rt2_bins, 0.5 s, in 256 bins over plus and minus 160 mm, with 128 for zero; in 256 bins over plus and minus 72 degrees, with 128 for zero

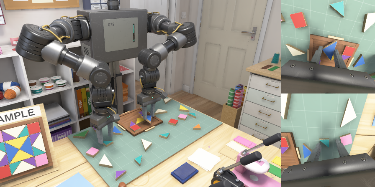R 477 -299 58, 0 0 -100, 34 -94 0, 49. L 450 -51 66, 1 0 -100, 5 -100 0, 38. Base. Camera 1165 -604 604, -74 52 -42, 58 82 0

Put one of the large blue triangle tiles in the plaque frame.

0 134 80 121 128 128 138 141 84 95 120 128 128 130 181 128 128 128
